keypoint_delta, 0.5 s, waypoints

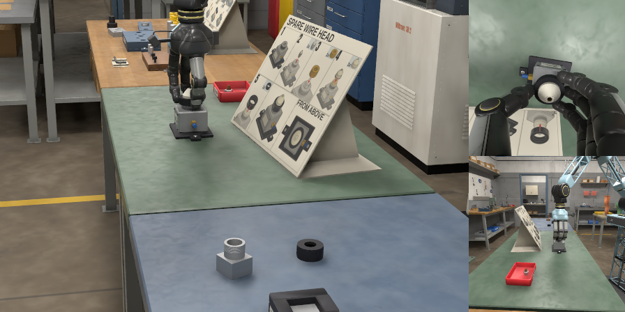R -95 466 1795, 0 100 1, -31 -1 95, 49, tips 0 -33 175, 30 26 176, 0 39 178, -30 22 176. Camera 1436, 0 32 95, 100 -1 0

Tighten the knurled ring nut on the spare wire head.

R495499500446501522557501478t500523493i500494498m500478495r500498499
